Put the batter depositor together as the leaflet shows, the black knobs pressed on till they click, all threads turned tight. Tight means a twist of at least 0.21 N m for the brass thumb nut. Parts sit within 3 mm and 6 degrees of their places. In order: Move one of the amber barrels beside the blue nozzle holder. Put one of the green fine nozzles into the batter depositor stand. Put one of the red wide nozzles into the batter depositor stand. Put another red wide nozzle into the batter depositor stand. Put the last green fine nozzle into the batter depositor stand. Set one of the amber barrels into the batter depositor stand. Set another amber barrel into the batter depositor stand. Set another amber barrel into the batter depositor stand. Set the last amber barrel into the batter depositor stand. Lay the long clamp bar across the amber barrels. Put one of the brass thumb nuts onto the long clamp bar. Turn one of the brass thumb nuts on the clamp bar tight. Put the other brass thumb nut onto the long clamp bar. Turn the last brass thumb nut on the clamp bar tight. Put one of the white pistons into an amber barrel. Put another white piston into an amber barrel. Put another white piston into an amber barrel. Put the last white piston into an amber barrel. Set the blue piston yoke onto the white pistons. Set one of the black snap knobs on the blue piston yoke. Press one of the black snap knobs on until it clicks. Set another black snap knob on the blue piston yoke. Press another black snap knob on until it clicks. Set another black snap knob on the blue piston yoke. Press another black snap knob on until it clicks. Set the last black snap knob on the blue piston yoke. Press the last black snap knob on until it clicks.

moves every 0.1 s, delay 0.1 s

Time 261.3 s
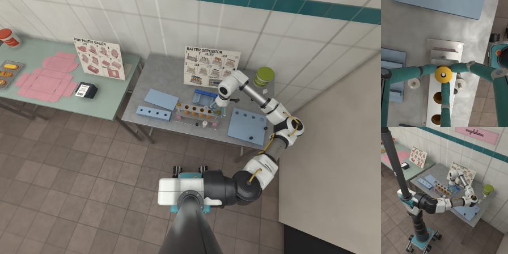C569 R545728364500600500441500420027t500478699i517508699m485511699e615668311 E500569

Rt500495500i506504500m492503500
Rt500496501i506505501m491504501
Rm493503501
Rm498501501
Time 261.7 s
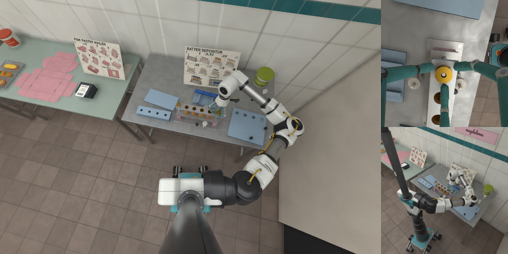C569 R545728364500600500440500420040t500473699i523512699m477514699e615668311 E500569

hold
Rm501500500
R499496499
R499491499
R497484497500501500500t500496500i503502500m497501499
R492477495500504500500
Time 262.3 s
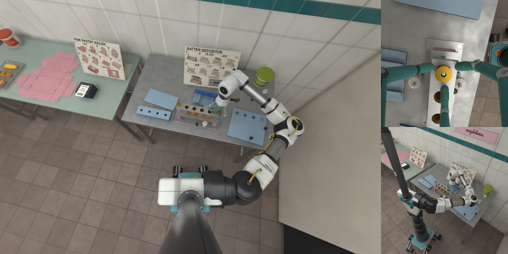C569 R545727364500600500440500420042t500473699i523513699m476514700e615667311 E500569

R486477492500508500500m497501500
R481482489500514500500i501501500
R477489486500519500500
R474495484500522500500
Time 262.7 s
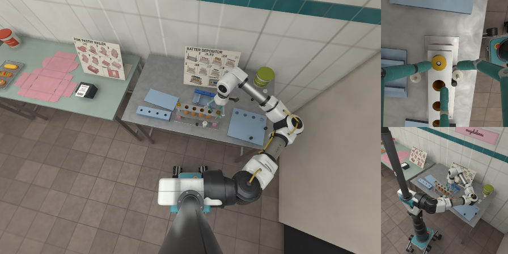C569 R541720361500600500433500426049t500469699i526515699m473515699e613665313 E500569

R473501483500523500500e491499508
R471507483500523500500e491498508
R471513483501523500500
R473520483502521500500
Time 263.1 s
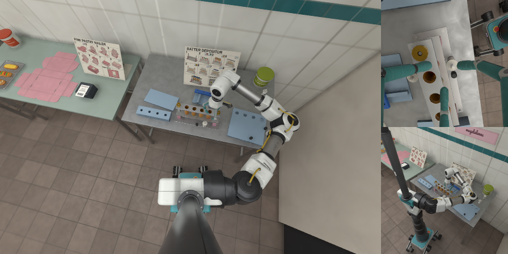C569 R532722357500600501416500446049t500469699i526515699m473515699e610666316 E500569

R476524484505519500500
R481525487510514499500
R486522489512510499500
R490516492511506499500
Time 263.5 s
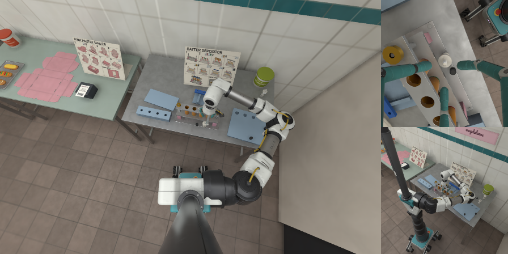C569 R525730352502600507407504464049t500469699i527515699m473515699e607669318 E500569

R494510494507504499500
R496505497504502500500
hold
hold
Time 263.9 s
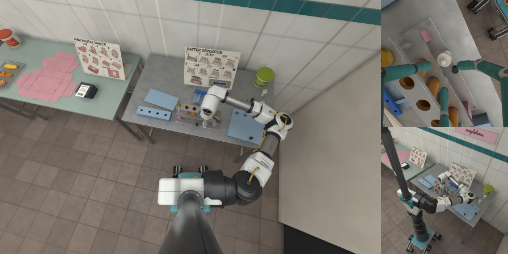C569 R524733352503599515405508469049t500469699i527515699m473515699e606671318 E500569

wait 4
R500500498
hold
hold
R499499499
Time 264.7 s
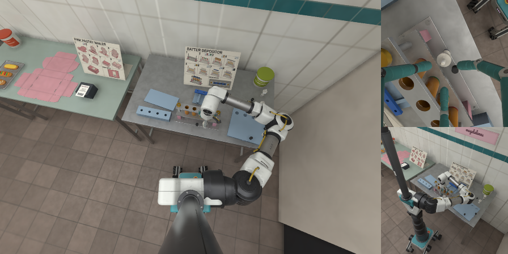C569 R524734352503599516405507469049t500469699i527515699m473515699e607671318 E500569

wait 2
R498505499t500501500i497499500m503499500
R498514499t500507499i490494498m510495498
R498528500t500503500i496498499m504498499
R499539502t500499501i503502501m497501501
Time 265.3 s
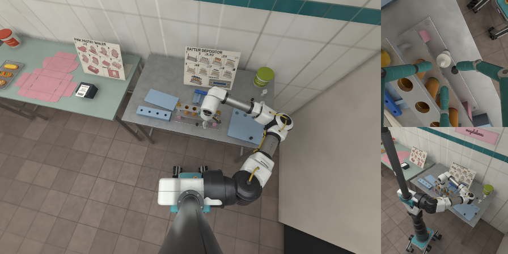C569 R524735352503599515405507469042t500471699i523513699m477513699e607672317 E500569

R500543503t500496501
R500540504i504502501
R500531503500500500500m499501500e500510496
R499522501
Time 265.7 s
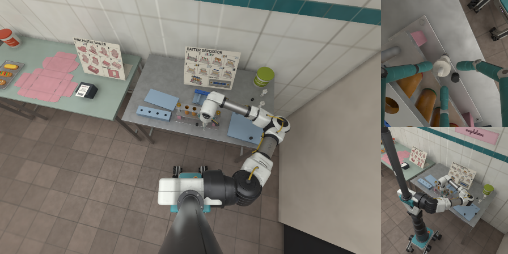C569 R524748353503599515405507469047t500470700i525515700m474514700e606678316 E500569

R499513499
R499506499
hold
Rt500503500i497498500m503498500
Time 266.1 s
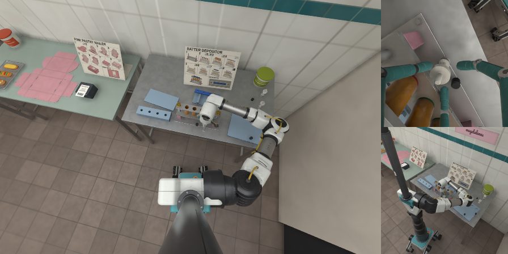C569 R524754353503599515405507469047t500470700i526515700m474515700e606679315 E500569

Rt500509500i492495500m508496500
Rt500512500i489494500m511494500
Rt500501499i499499499m502499499
Rt500505497i494497497m509493496
